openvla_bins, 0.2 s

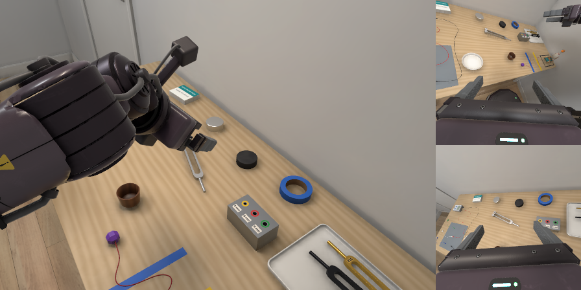R -59 -36 523, 25 8 96, 77 59 -25, 109. L -491 -113 632, 75 60 29, 15 26 -95, 110. Camera 569, 1 -78 -63

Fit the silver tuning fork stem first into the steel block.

134 137 161 118 121 112 162 128 128 128 128 128 128 255
